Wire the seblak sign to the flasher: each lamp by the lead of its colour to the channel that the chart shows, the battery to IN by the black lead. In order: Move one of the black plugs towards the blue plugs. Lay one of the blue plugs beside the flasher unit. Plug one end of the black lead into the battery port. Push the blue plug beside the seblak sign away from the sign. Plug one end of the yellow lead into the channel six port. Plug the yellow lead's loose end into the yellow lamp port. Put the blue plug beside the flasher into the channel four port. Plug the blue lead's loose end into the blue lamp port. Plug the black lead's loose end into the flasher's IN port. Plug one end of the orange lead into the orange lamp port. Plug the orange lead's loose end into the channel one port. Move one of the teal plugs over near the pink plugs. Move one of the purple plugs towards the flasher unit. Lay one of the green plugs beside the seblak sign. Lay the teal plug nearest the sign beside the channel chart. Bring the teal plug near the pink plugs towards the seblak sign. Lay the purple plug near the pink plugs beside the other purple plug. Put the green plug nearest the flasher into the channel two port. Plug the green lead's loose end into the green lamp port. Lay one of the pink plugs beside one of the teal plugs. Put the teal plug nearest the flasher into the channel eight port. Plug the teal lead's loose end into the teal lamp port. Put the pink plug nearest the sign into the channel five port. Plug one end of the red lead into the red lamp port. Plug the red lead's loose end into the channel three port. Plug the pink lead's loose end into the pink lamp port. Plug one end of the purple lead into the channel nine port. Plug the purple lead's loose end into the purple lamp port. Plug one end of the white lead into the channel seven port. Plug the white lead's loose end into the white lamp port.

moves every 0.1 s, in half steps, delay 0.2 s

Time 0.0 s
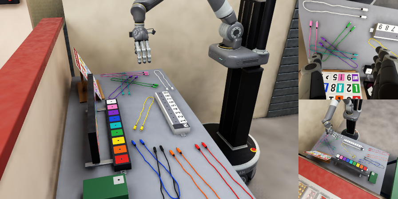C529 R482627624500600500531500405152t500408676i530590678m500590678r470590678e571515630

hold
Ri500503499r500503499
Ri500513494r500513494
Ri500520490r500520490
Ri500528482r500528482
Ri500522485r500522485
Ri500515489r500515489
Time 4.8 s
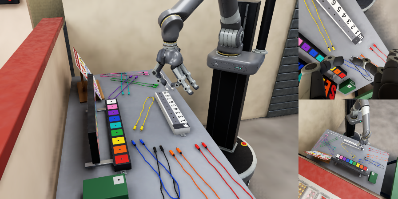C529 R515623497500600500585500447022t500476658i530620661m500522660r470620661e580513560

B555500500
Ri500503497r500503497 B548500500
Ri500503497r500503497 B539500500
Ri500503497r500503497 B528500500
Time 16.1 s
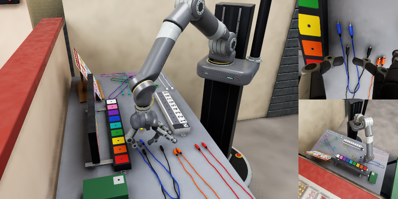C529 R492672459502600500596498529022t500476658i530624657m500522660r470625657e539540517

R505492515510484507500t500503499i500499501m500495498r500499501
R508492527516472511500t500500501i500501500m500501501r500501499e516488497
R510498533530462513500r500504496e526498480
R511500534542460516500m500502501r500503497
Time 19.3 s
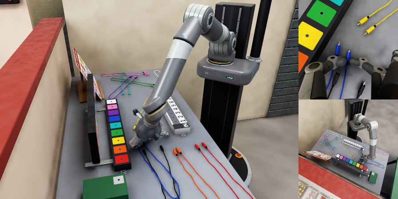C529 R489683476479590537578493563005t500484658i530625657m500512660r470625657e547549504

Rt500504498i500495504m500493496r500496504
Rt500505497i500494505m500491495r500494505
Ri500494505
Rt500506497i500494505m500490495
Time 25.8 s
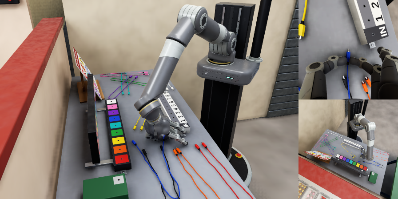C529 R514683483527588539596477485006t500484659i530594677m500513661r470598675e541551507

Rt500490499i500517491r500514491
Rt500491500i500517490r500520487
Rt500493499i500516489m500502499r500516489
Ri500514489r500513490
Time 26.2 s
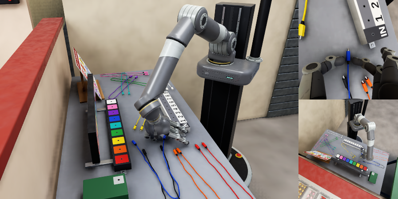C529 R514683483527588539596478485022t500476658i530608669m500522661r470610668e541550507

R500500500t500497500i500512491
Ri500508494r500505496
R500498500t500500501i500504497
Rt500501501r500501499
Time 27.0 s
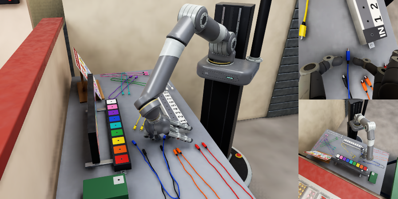C529 R514680483527588539596478485024t500474658i530625657m500522660r470621660e542549508

R500456500
R500480500
hold
Rr500504496
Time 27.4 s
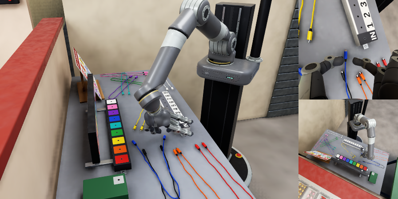C529 R514672483527588538596478485023t500476658i530625657m500522660r470622660e544544510

Rr500503497
R500494500t500501499m500497499
R500484500t500508496i500497503m500487494r500500499
R500466500501502502500t500502499i500499500m500496499r500503497
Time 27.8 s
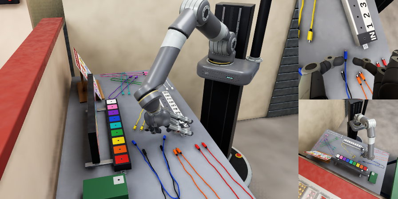C529 R514672483527588539596478485022t500476658i530625657m500522660r470621660e544544510

R502444499500506504500t500509496i500497502m500487494r500501499
R502424499499514512500t500499502i500502498m500504504r500506495
R501410502498526521500t500502499i500499501m500496499r500504497
R501404502497542528500t500497503i500503498m500507505r500505496e559428535
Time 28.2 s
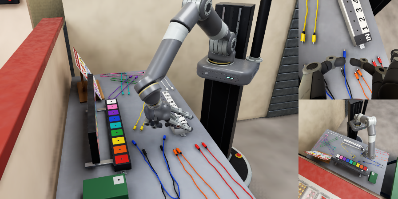C529 R514660483525590537596482479006t500482655i530622659m500511656r470619662e548535514

R500402500495554533500m500505502r500503497
R502402499493562534500
R500402500492566532500r500502498
R500406500493566527500r500504497
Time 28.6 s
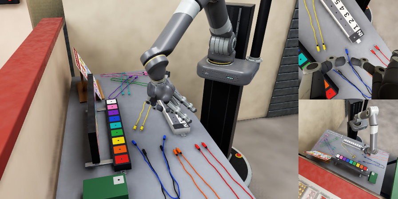C529 R514639482514596525582503444014t500480658i530625657m500517660r470622659e562518524

R500412500491568524500
R499424498491568519500r500502498
R499442498493568514500
R499466498494568511500
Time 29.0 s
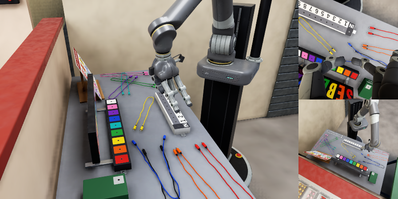C529 R514619482505599513541510409016t500479658i530625657m500518660r470625657e573508536

R499486498496568511500
R501496497500568509500
R500500496502568505500
R498512496505568506500
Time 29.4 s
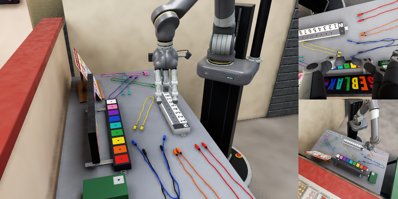C529 R514614481502600508488508401016t500479658i530625657m500518660r470625657e577506539

R498526496510568507500
R498546496513570510500e506526445
R499568494516568511500
R501584493521568513500
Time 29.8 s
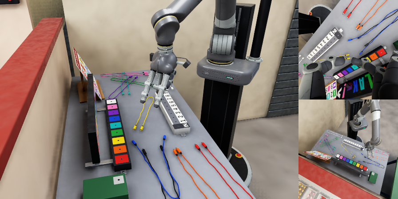C529 R513620481502599514438512422016t500479658i530625657m500518660r470625657e578510531

R498592495525566517500
R499596494525564522500
R501594493527562525500
R500592496528558529500
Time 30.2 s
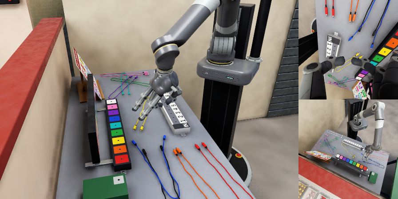C529 R513640480501595531407512467016t500479658i530625657m500518660r470625657e579524511

R500596496529554531500
R500592496526544528500
R500582496517530523500
R501562497509516516500
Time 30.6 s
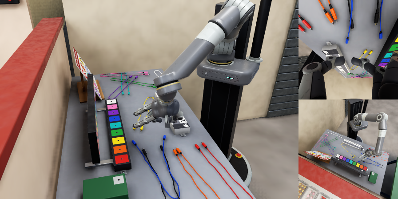C529 R513661479499586552401493508016t500479658i530625657m500518660r470625657e581547492

R500538500
R500520500501500502500
hold
R500500500
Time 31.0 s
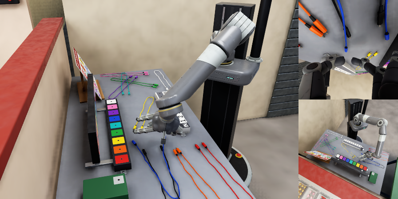C529 R513670479497583556402486515016t500479658i530625657m500518660r470625657e581557487

hold
hold
R502516514492500501500
R505534526486498502500
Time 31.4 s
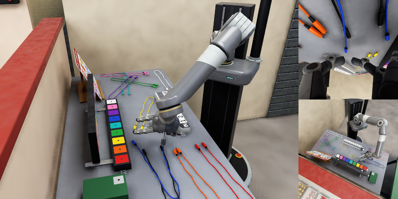C529 R513671479497583556402486515016t500479658i530625657m500518660r470625657e582557487

R505538531486498502500
R504536523486498502500
R503530512
R502522505
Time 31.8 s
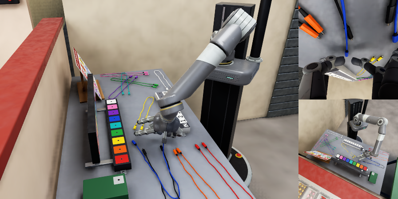C529 R514679484495588547402486515016t500479658i530625657m500518660r470625657e582553488

R501516502
R500510500
hold
hold
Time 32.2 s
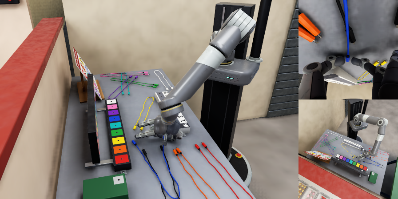C529 R514683485495588546402486515016t500479658i530625657m500518660r470625657e582555488

hold
Rt500505500m500495500
hold
Rt500505500
Rt500504500m500495500
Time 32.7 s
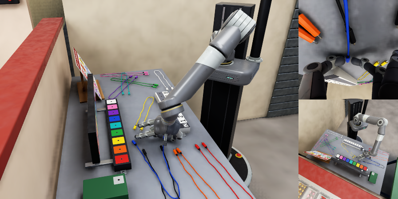C529 R514683485494588546402486515010t500482658i530625657m500515660r470625657e582555488

Rt500504500m500495500
Rt500504500m500495500
Rt500502498i500499501m500495497r500499501
Rt500509493i500496503m500483489r500494505
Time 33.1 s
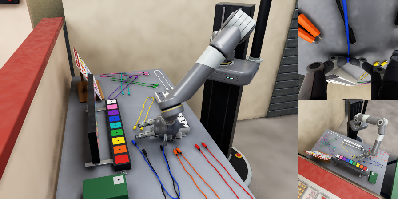C529 R514683485494588546402486515004t500485659i530625657m500513661r470625657e582555488

Rt500516488i500493506m500473480r500493506
Rt500519486i500492507m500471478r500493506
Rt500520486i500492506m500470477r500492506
Ri500492506m500470478r500492506
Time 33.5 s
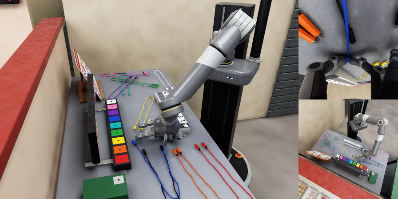C529 R514683485494588546402486515004t500484659i530619662m500512660r470619662e582555488

Rt500521485i500492506r500492506
Ri500492505r500492505
Ri500492505r500492505
Ri500496503
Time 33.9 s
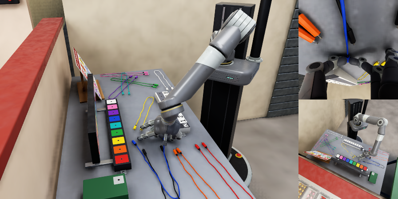C529 R514683485494588546402486515004t500484659i530610669m500512660r470610669e582555488

Ri500494503r500494503
hold
Ri500501499r500495502
R500496500r500495502
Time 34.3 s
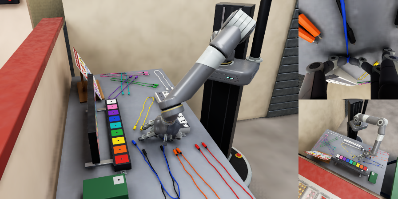C529 R514682485494588546402485515004t500484659i530604673m500512660r470601673e582555488

R502488499i500505497r500495502
R501468502
R502442504503496501500
R504426505506486504500
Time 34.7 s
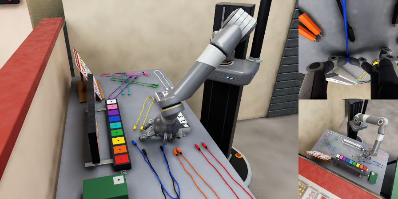C529 R514679485494588546402486515004t500484659i530605673m500512660r470596675e583552489

R506424508512476508500
R506442508513474510500
R506474508513478510500
R503510507511484506500
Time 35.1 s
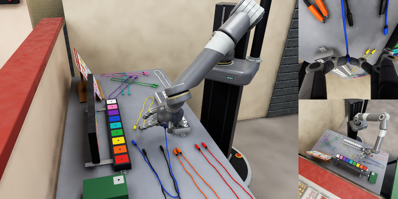C529 R515663486482585550402480500004t500484659i530606672m500512660r470596676e592543493

R502540504
R498556501503498501500
R498560501
R502554499
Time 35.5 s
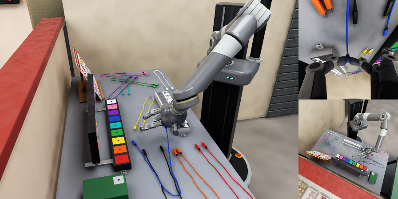C529 R515670487477582553403478491004t500484659i530606672m500512660r470596676e595549490

R502542499
R500530500
R500522500
R500516500
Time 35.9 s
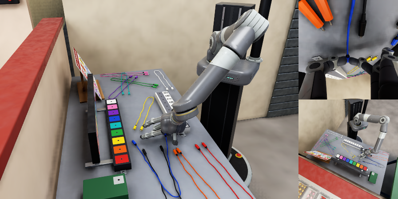C529 R515680487476581553403478491004t500484659i530606672m500512660r470596676e593555486

R500510500
hold
hold
Rt500517488m500477485
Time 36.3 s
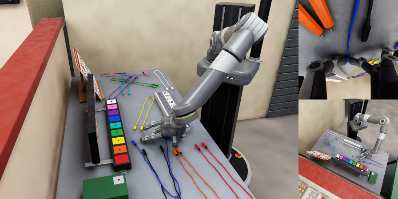C529 R515682487476582553403478491004t500484659i530606672m500512660r470596676e593557486

Rt500506497i500501500m500491496
Rt500499500m500501500
Rt500497500m500502500
Rt500496500i500500501m500504500
Rt500495500i500498502m500505500
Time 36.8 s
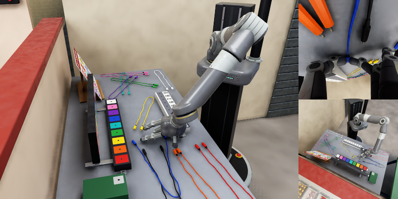C529 R515682487476582553403478491004t500484659i530606672m500512661r470596676e593557486

Rt500490500i500509494m500509500r500514493
Rt500490500r500520489
Rt500491499i500516488r500520488
Rr500515489
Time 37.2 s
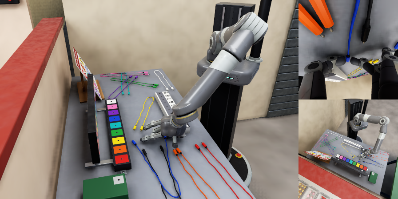C529 R515682487476582553403478491016t500479658i530609670m500518660r470602673e593557486

Ri500509492r500511491
Rt500498500
Rt500499501i500504497r500505496
R499500503t500500501i500505496
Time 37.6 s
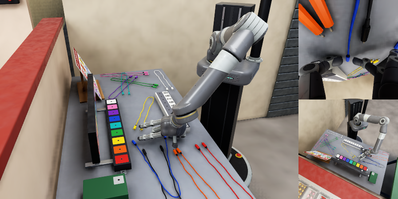C529 R515682487476582553403478491026t500473657i530621660m500522661r470621660e593557486

R499496503t500501501
R500486500t500502501i500501498
R500474500t500503501
R500458500t500503500i500502498
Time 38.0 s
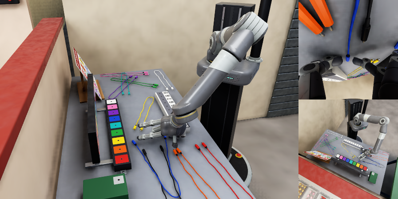C529 R515682488477582553403478491026t500473658i530624657m500522661r470625657e593556486

R500448500
R500466500
R500488500
hold
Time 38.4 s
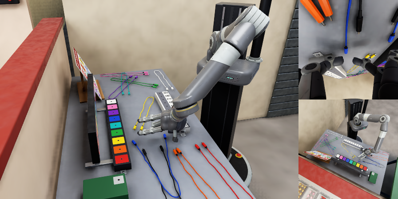C529 R515672487476582552403477491023t500476658i530622659m500522661r470625657e595549489

hold
R500490500t500503500i500502498m500497500
R500476500t500504498i500501499m500492496r500499501
R500454500501498497500t500502500i500502498m500497500r500500499
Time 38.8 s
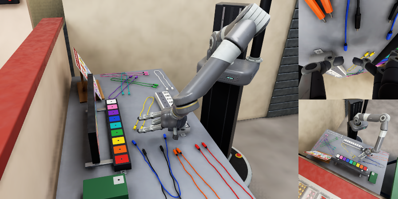C529 R515672487476582553403478491023t500476658i530623659m500522661r470625657e595549489

R498434496504492494500t500505498i500501499m500491496r500499501
R499430492509478485500t500510495i500498502m500485492r500496504
R499436487511466475500t500501499i500503497m500498499r500502498
R499458483516456467500t500498502i500505496m500507504r500503497
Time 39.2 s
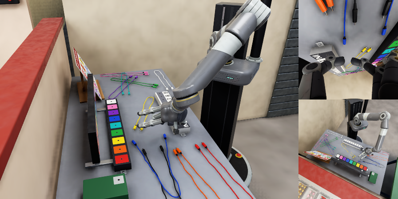C529 R515660487476582553403481486012t500480657i530621660m500515658r470622660e595541494

R497478479518446461500t500495503i500505496m500511506
R496492477519442459500i500504496
R498498477518442457500i500501499
R499502478518442457500i500501499
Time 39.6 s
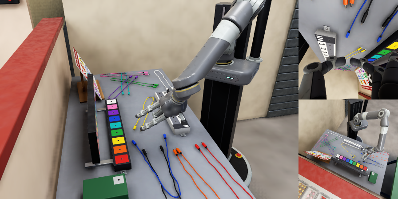C529 R515652483478582553414510450013t500480657i530624657m500517660r470624657e588536498

R498502477516442458500i500503497
R498500477515442456500i500503497
R497500479515444456500
R497500479515444456500i500503497
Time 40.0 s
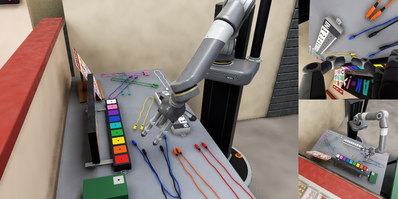C529 R515652477481581555453542422016t500479658i530623659m500518660r470625657e580537498

R498500477514442457500
R499500478514442457500
R499502478514442457500
R498502477513442455500
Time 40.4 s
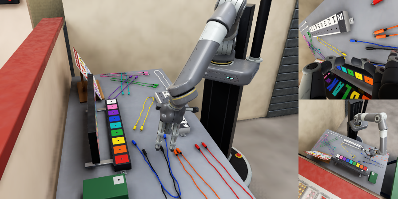C529 R514652472484581556508558419016t500479658i530622659m500518660r470625657e573539498

R498500477513444455500
R497500479513444455500
R497502479511442456500
R498500477511442456500
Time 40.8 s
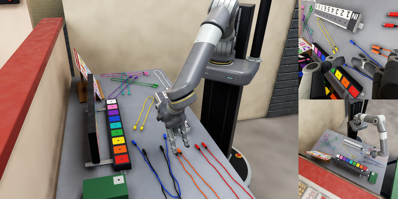C529 R514652467487581558560553440016t500479658i530622659m500518660r470625657e566543498

R499500478510442454500
R497506479510444454500
R497512479511444456500
R499530478509446457500
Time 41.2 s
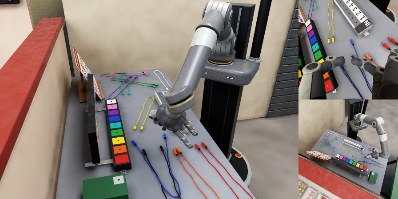C529 R513652463489580559594528480016t500479658i530622659m500518660r470625657e561548497

R500548480508452459500
R498564486506462469500
R500570489502474479500
R500554496500486491500
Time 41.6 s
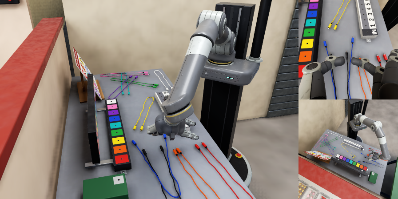C529 R513660458492579560598496519016t500479658i530622659m500518660r470625657e556559494

R500532500501496497500
R500514500
hold
hold
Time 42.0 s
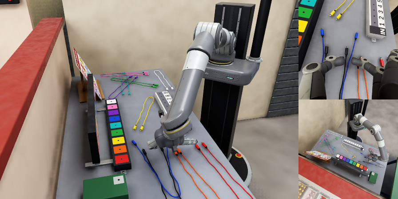C529 R513671457492579561595488528016t500479658i530622659m500518660r470625657e555565492

R500498500
hold
hold
R495518518498502501500
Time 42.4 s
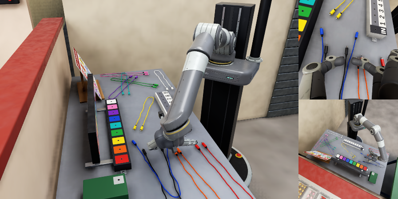C529 R513671457492579561595489528016t500479658i530622659m500518660r470625657e555565492

R490536535497506499500
R487544541499506498500
R490542531500504500500
R495532518
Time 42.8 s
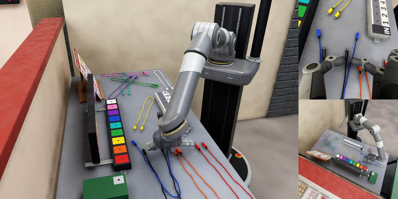C529 R511677463494580560596489525016t500479658i530622659m500518660r470625657e552565493

R498522505
R500514500
R500510500
hold
